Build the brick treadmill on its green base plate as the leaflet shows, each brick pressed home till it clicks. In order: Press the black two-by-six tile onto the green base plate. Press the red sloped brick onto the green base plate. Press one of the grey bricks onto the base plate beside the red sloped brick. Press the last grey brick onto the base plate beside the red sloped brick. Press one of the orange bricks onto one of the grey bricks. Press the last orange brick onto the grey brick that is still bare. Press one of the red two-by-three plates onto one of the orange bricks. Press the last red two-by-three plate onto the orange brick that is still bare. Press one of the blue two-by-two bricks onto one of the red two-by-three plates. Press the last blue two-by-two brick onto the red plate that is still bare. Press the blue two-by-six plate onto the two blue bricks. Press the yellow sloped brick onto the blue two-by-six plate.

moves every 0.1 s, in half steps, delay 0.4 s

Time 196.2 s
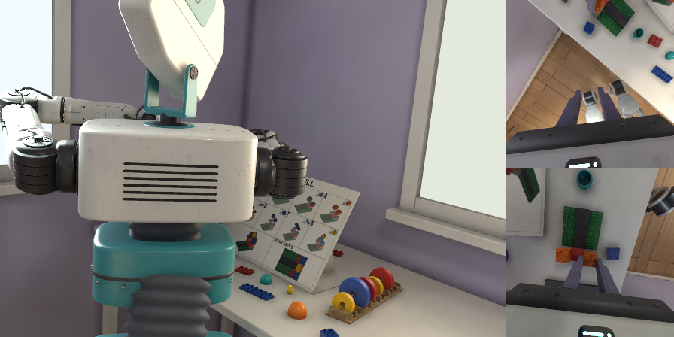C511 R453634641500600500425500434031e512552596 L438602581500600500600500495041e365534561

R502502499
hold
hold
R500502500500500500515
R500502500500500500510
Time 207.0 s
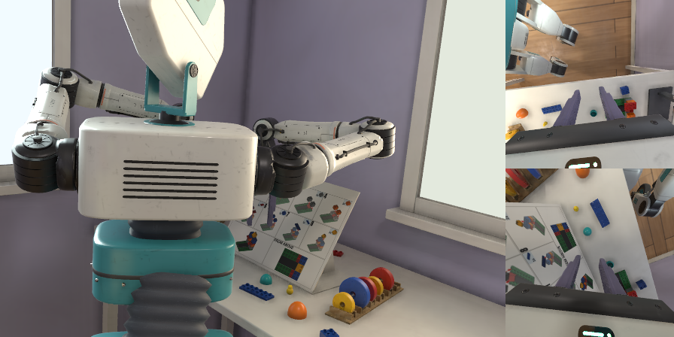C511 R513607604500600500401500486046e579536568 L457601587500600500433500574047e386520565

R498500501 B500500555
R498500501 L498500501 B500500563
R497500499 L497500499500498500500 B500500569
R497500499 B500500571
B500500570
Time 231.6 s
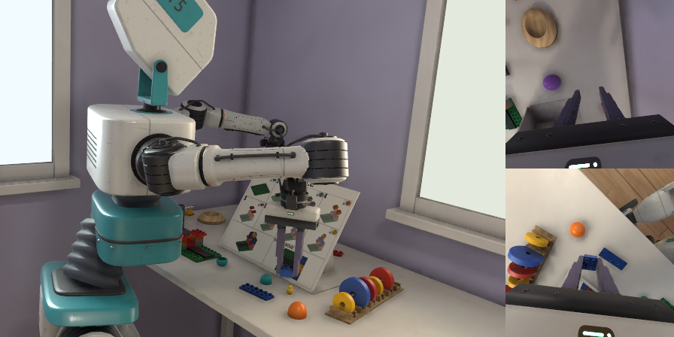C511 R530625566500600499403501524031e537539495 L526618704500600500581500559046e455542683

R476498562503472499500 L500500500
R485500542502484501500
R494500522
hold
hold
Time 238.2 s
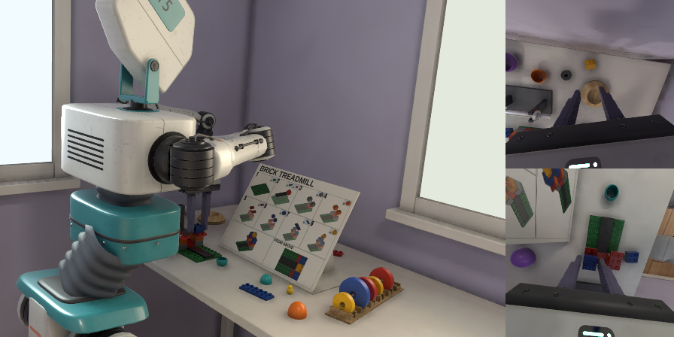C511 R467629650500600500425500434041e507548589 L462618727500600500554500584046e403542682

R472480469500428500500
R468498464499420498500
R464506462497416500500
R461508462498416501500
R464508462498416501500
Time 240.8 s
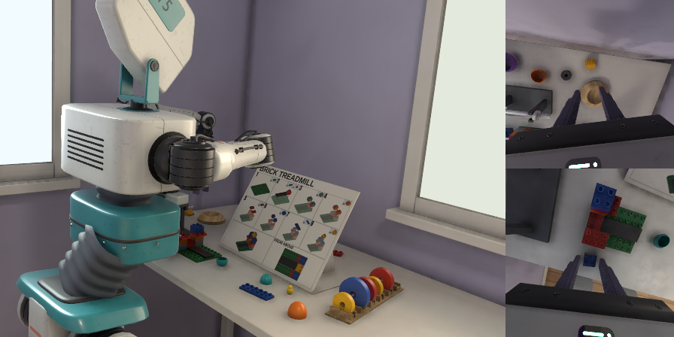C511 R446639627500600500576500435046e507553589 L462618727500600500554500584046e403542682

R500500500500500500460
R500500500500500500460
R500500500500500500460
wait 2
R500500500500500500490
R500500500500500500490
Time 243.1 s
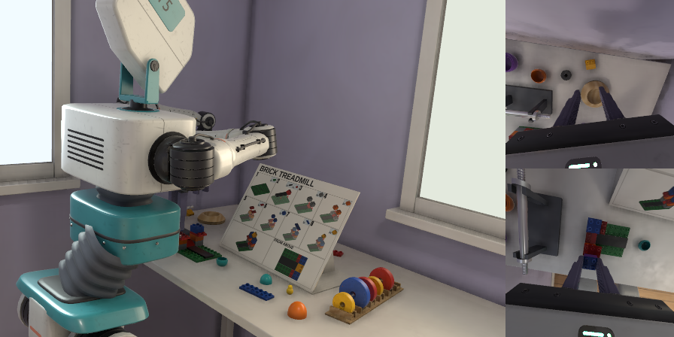C511 R453623637499600499567500426031e509546588 L462618727500600500554500584046e403542682

hold
hold
R500504500
R502506499500498500500
R502506499
R500506500
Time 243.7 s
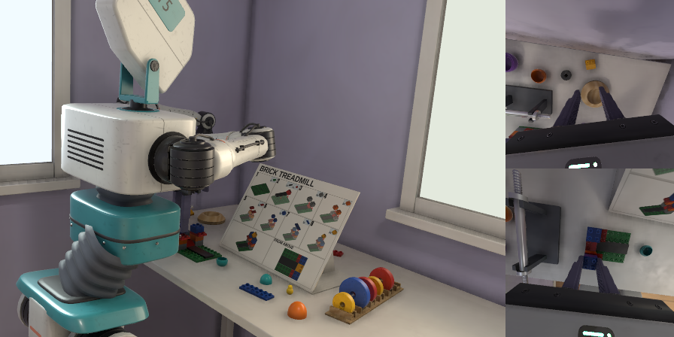C511 R454626640500600500566500424031e508548588 L462618727500600500554500584046e403542682

hold
R500504500
R500510500
R500518500
hold
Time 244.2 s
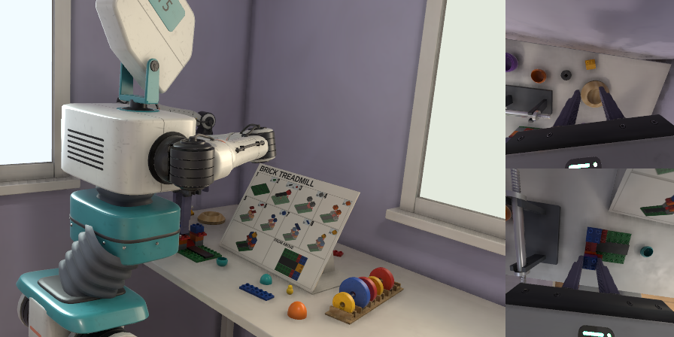C511 R455628640500600500566500425031e508548588 L462618727500600500554500584046e403542682

hold
R502506499
R502502499
R500500500
hold
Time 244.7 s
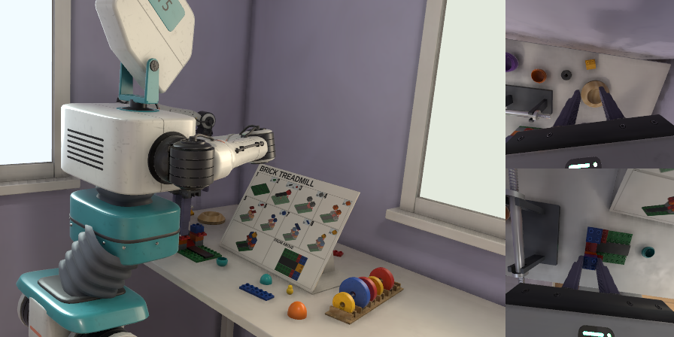C511 R454629640500600500566500425031e508549588 L462618727500600500554500584046e403542682

hold
hold
R500500500500500500515
R500500500500500500510
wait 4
R500488500
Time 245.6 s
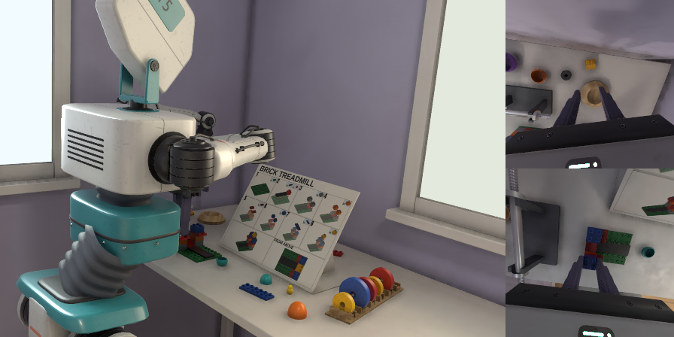C511 R455629640500600500566500425031e508549588 L462618727500600500554500584046e403542682

R500464500
R516452482500512500506
R542456450500532500500
R564474424498548501500
R575494409498558501500e583480431
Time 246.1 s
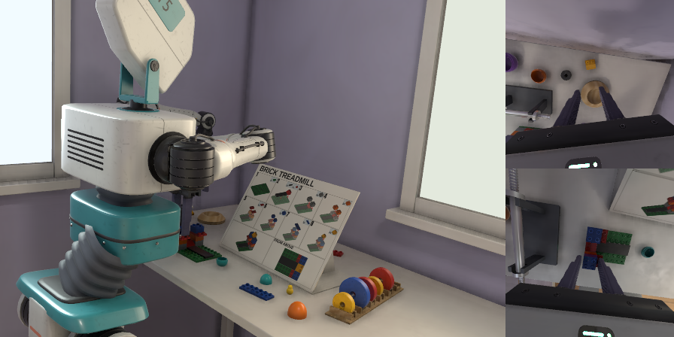C511 R455628640500600500566500425041e508548588 L462618727500600500554500584046e403542682

R582508401497560500500e585482417
R582512398497560500500
R582512398497560500500
R582512398497562500500
R582514398499562498500
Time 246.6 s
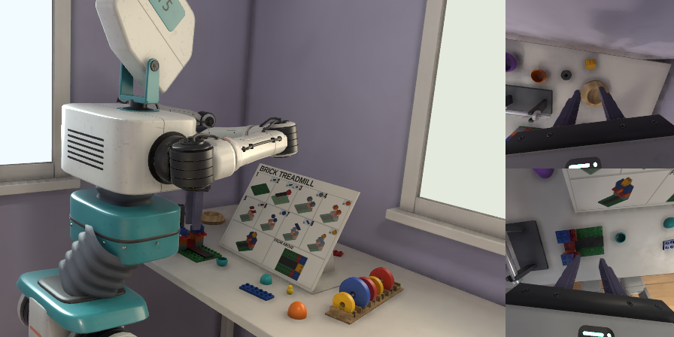C511 R467619625500600501539501408047e524541577 L462618727500600500554500584046e403542682

R582514398497560500500
R581512400497560500500
R580512403497560500500e522506360
R574514410499554498500e509506363
R561518423499546498500e497514386
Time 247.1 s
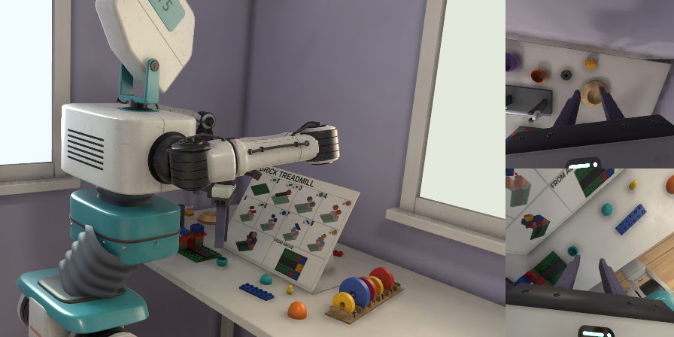C511 R490622598500600501482501402047e544540548 L462618727500600500554500584046e403542682

R544526446497532500500e493518425
R524532472497514500500
R508528491
R503514497
hold
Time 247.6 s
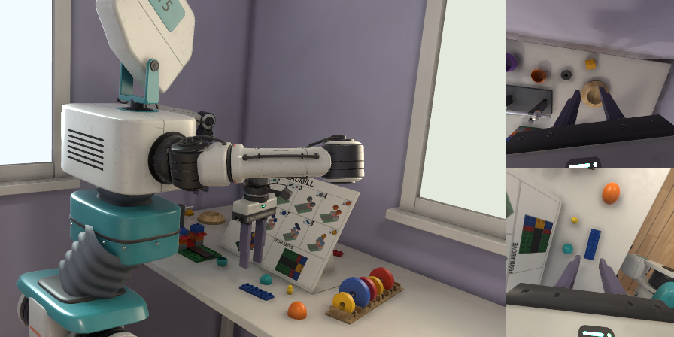C511 R510626574500600501436501423047e549543511 L462618727500600500554500584046e403542682

hold
hold
R500514500
R500530500
R501542502
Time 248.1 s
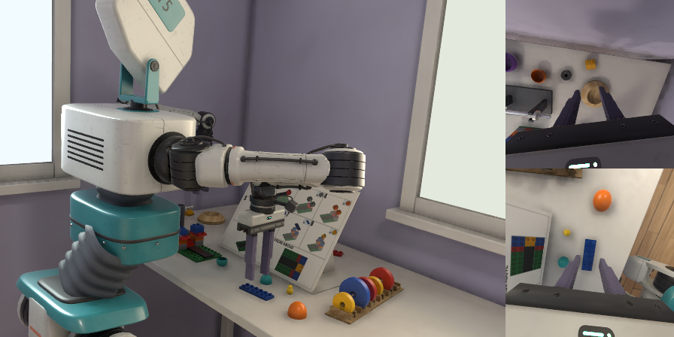C511 R513631570500600500431500427047e548546506 L462618727500600500554500584046e403542682

R500544500
R500536500
R500524500
R500512500
R500506500
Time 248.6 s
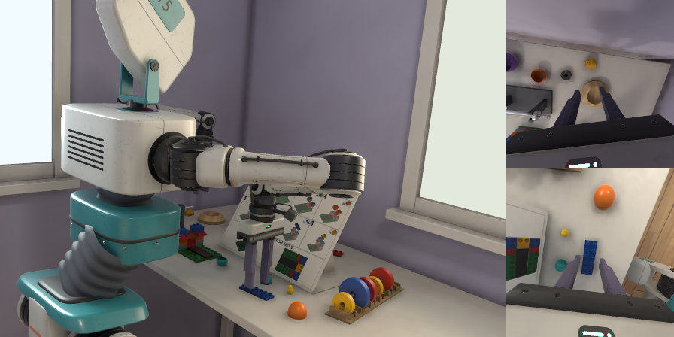C511 R513639570500600499431499427047e549550508 L462618727500600500554500584046e403542682

hold
hold
R500500500500500500460
R500500500500500500460
R500500500500500500460
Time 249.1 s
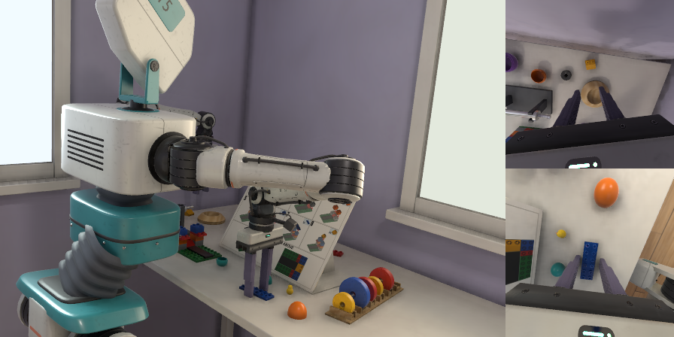C511 R513643570500600500431500427047e549551509 L462618727500600500554500584046e403542682

hold
R500500500500500500469
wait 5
R497478500500502500500
R493452501500498500500
R486432517500482500500e501462514
R473424540500466500500e504454546
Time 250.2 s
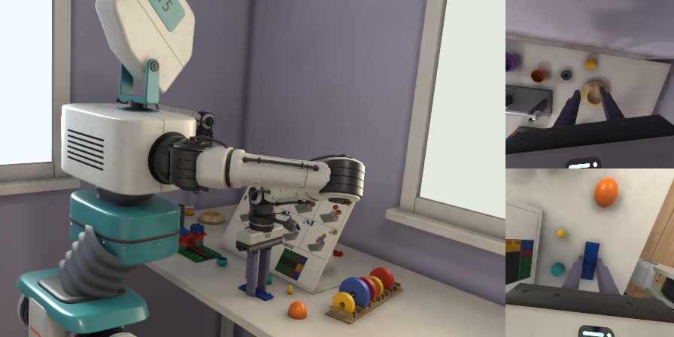C511 R513643570500600500431500427031e549551509 L462618727500600500554500584046e403542682

R455436568500454500500e501458595
R440458588498448501500
R434474596498446501500
R432482600501446502500
R431486601503446500500
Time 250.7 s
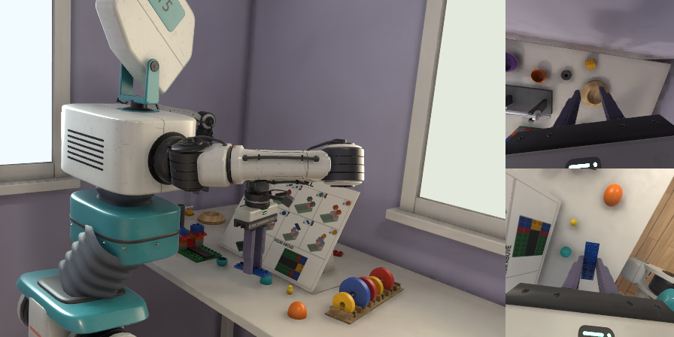C511 R509628576500600500445501417031e549544513 L462618727500600500554500584046e403542682

R432488600503446500500
R432488600501446502500e446498607
R433486602501446502500e438500601
R432486603503446500500e431504593
R435488603503446500500e425508585
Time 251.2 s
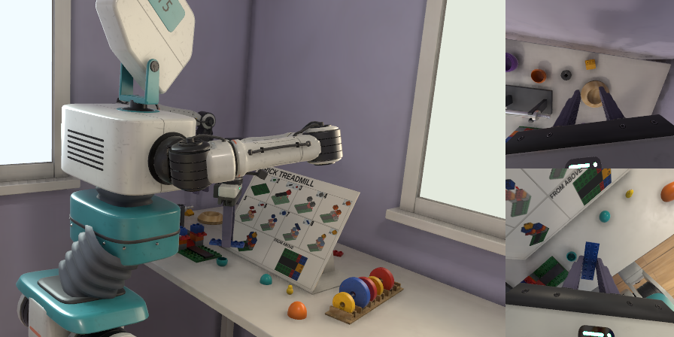C511 R490621602501600499493499400031e543539548 L462618727500600500554500584046e403542682

R435488600503448500500e422506575
R440490594503450500500
R451504579503460500500
R466520559503474500500
R484530531503488500500
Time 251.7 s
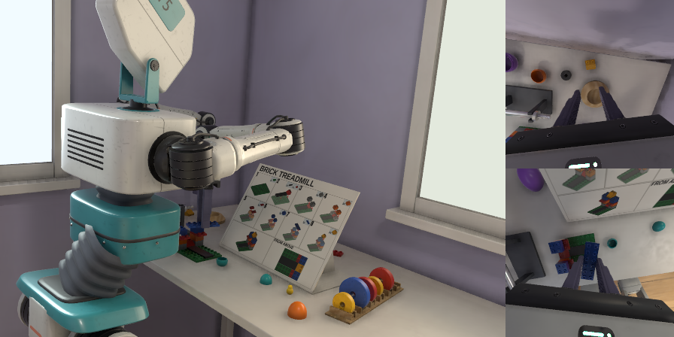C511 R471617630500600498544498410031e525540575 L462618727500600500554500584046e403542682

R499532511
R504522502
hold
hold
hold
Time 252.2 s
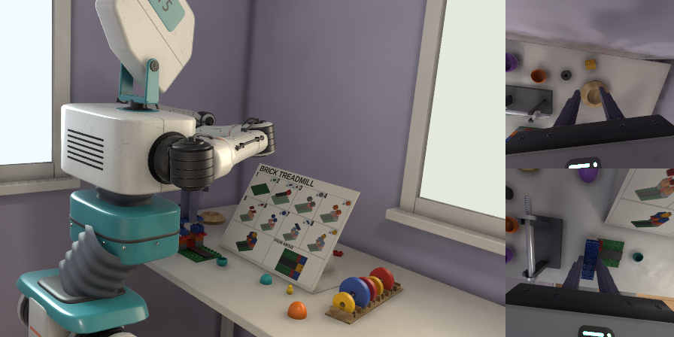C511 R460621645500600499566499425031e508544588 L462618727500600500554500584046e403542682

hold
R503504500
R503508500500498500500
R501508502
R500506500
hold
R500506500
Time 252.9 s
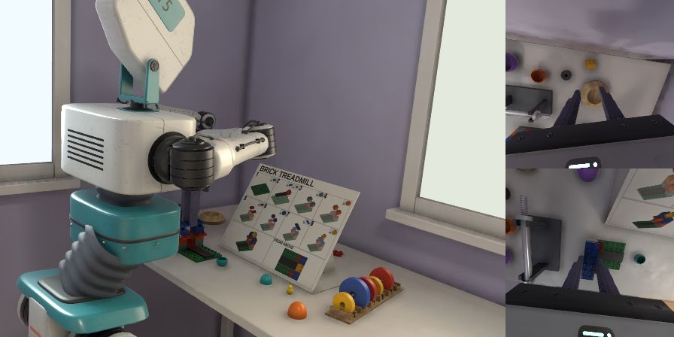C511 R461623645500600500566500425031e508546588 L462618727500600500554500584046e403542682

R500516500
R500526500
R500528500
R500522500
R500510500
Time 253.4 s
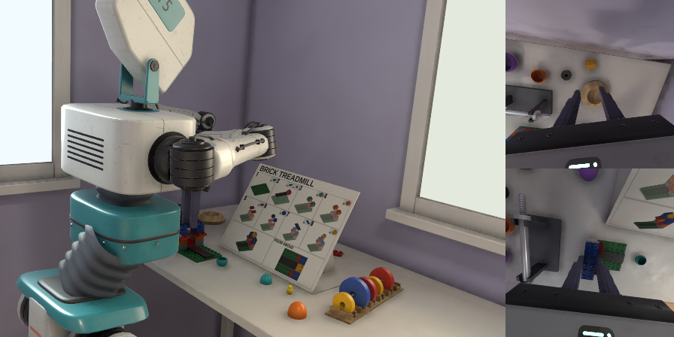C511 R461624645500600500566500425031e508547588 L462618727500600500554500584046e403542682

R500502500
R500500500
hold
hold
hold
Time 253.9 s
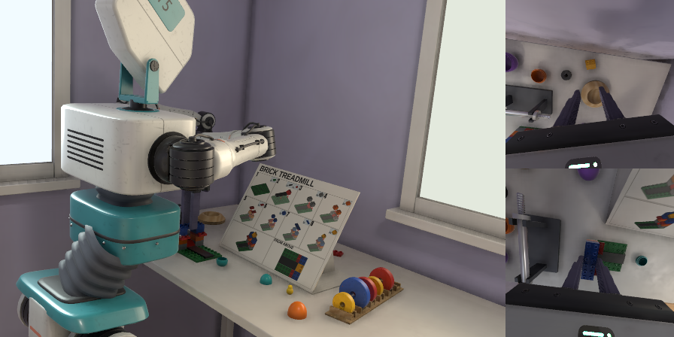C511 R461625645500600500566500425031e508547588 L462618727500600500554500584046e403542682

R500500500500500500514
R500500500500500500510
hold
hold
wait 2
R502496499 L498502501
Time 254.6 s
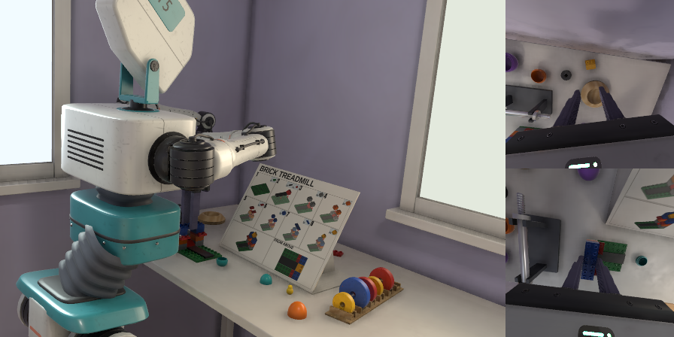C511 R461625645500600500566500425034e508547588 L462618727500600500554500584046e403542682

R505478496 L486512511
R511460488500502500529 L472524523
R531458459 L463534533
R555466429 L462538539
R570476411 L470532533
R575482402 L479522522
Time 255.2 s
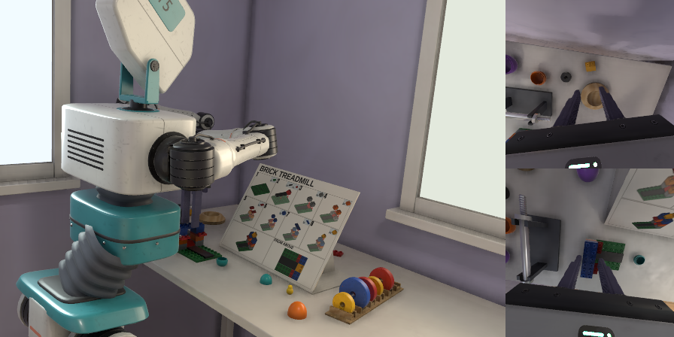C511 R461622644500600500566500425041e509546588 L460619729500600500554500584046e402542682

R577486398 L489512512
R577488398
R577490398e564488393
R577488398e555490385 L500500500500498500500
R575488399e546496379
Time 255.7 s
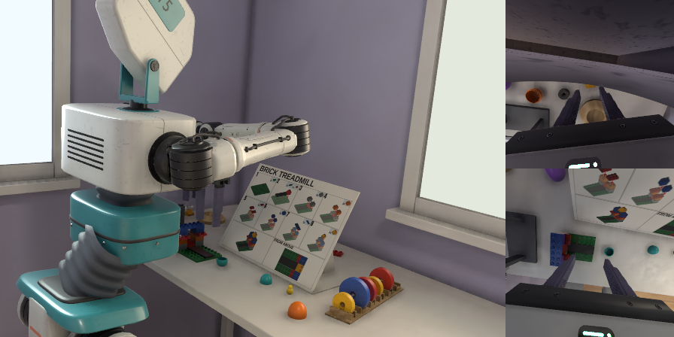C511 R480614621500600501566501425070e533539567 L452628737500600500554500584046e401548683

R572490405e534500378
R563490417
R554492430
R539494450
R526496466
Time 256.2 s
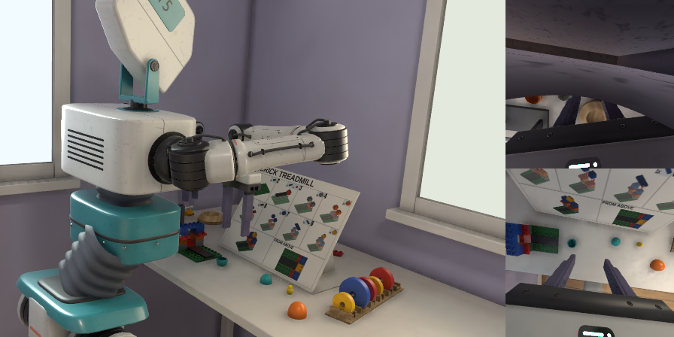C511 R499611596500600501566501425070e546537541 L452628737500600500554500584046e401548683

R514498483
hold
hold
hold
L503516500
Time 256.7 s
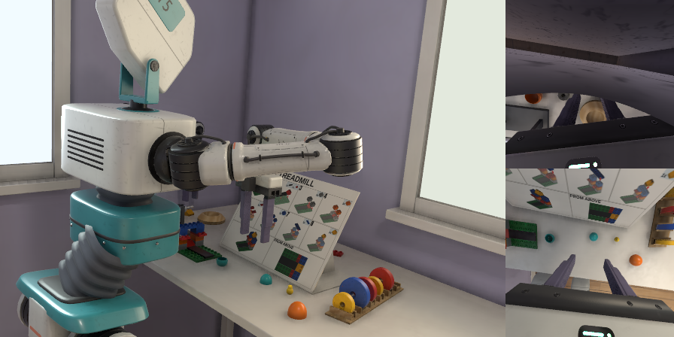C511 R510609582500600500566500425070e549539518 L452628737500600500554500584046e401548683

L503536500
L503550500
L501550502
L501540502
L500528500
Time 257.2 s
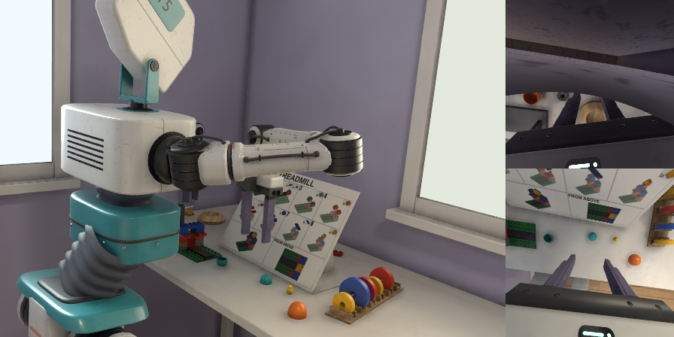C511 R510609582500600500566500425070e549539517 L452630737500600500554500584046e402549682

L500516500
L500506500
L500502500
L500500500500500500460
L498500501500500500460
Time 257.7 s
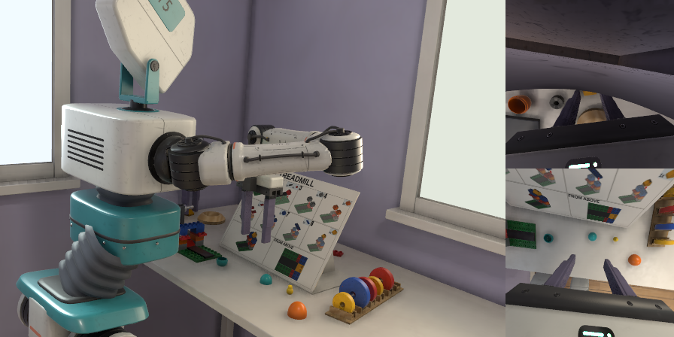C511 R511609582501600500566500425070e549539517 L452641737500600500554500584046e405555682

L500500500500500500460
hold
L500500500500500500464
hold
hold
hold
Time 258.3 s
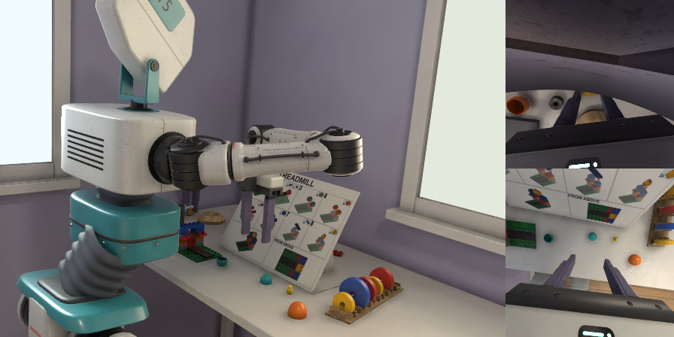C511 R510609582500600500566500425070e549539517 L452641737500600500554500584036e405556682

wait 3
L500476500
L502448496
L510426474500504500500
L519418445500508500500
L529424419500508500500
L537436400498510501500e476450499
L539450390498510501500
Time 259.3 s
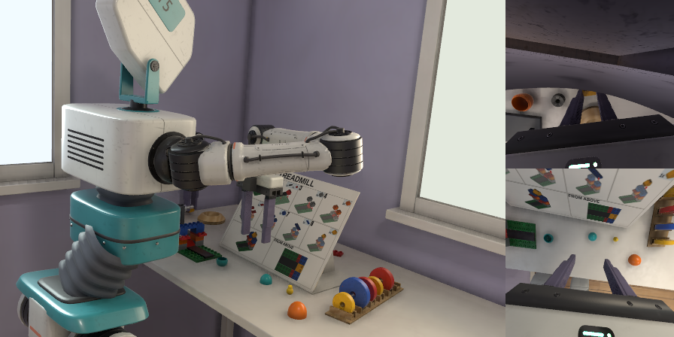C511 R510609582500600500566500425070e549539517 L453636737500600500554500584031e403553682

L537458384497510500500
L532464378497510500500
L525470376497510500500
L518480374497510500500
L508488371497510503500e506478495
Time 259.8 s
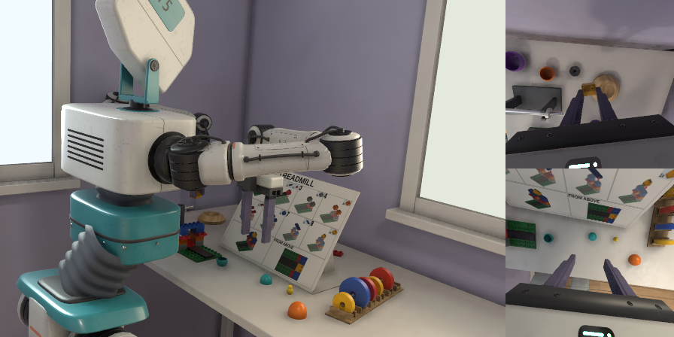C511 R511609582500600500566500424070e549539517 L461617714500600501560499580031e393539683

L497496370498512501500e506480495
L490502371497512500500e505486496
L484508373497510500500e510490497
L482512378497508500500e522490495
L484522399498508501500
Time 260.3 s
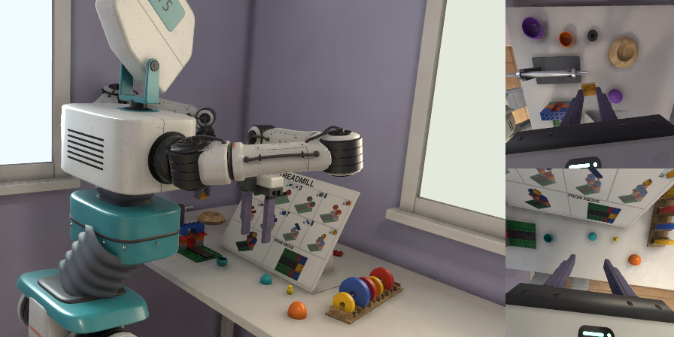C511 R510609582500600500566500425070e549539517 L467610681500600501568499574031e392533681

L489530426497506503500
R500500500 L494538458
L499536486
L500522497499500498500
hold
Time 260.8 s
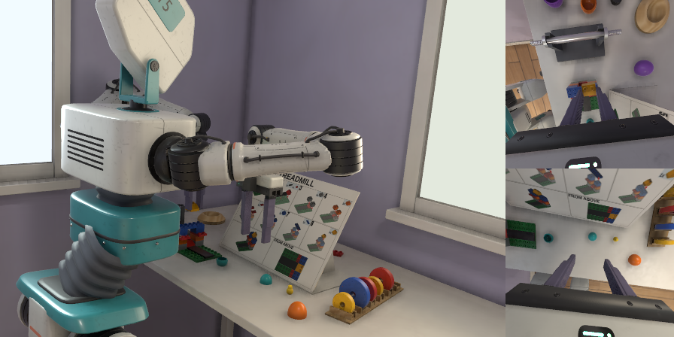C511 R510609582500600500566500425070e549539517 L463613649500600502574499567031e397529680

hold
hold
L500506500
L500510500
L500510500
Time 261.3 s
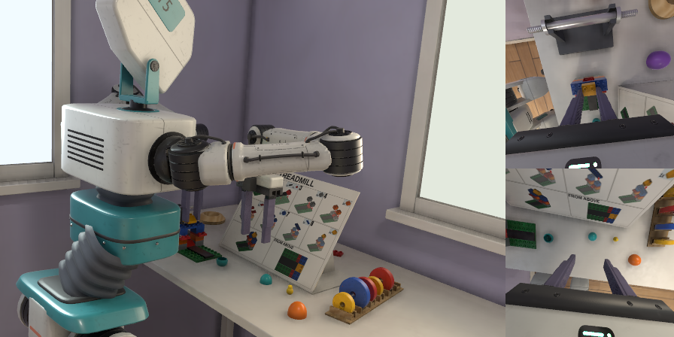C511 R510609582501600500566500425070e549539517 L462619643500600500575500566031e400532681

L501506502
L501504502
L498504501
L498512501
L498518501
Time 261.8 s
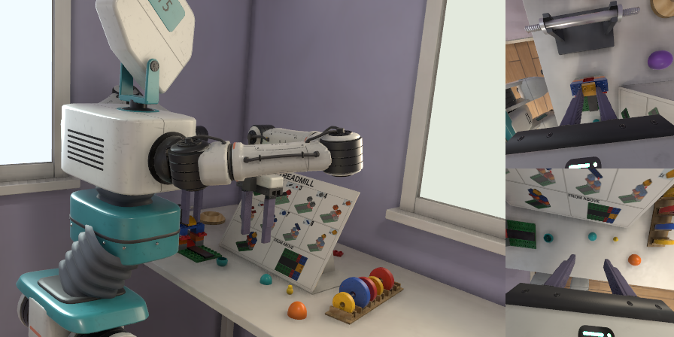C511 R510609582500600500566500425070e549539517 L462621643500600500575500566031e400533681

L498518501
hold
L498508501
L498502501
hold
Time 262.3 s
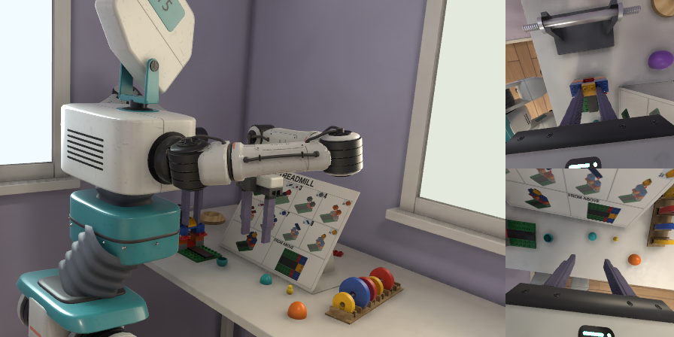C511 R510609581501600500566500425070e549539517 L462622643500600500575500566031e400534681

hold
L500502500500500500515
L500502500500500500510
hold
hold
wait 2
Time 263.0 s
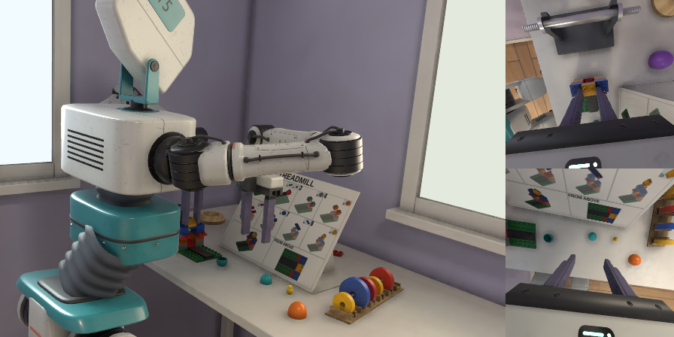C511 R510609582500600500566500425070e549539517 L462622644500600500575500566031e400534681

L500496500
L500476500
L503454497500500500529
L510432490e504462489
L518420478e513452484
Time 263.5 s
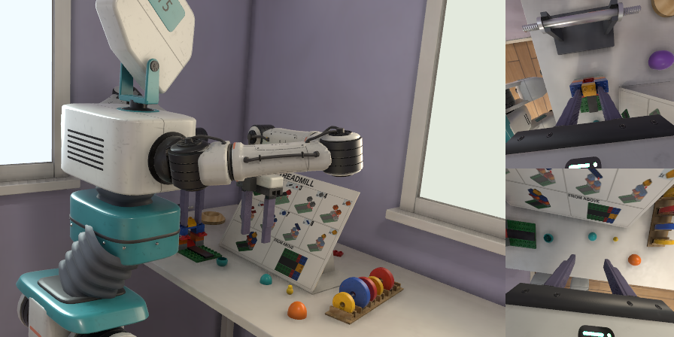C511 R510609582501600500566500425070e549539517 L462622644500600500575500566041e400534681

L524424470
L527440467
L522456474
L515470480
L508486491
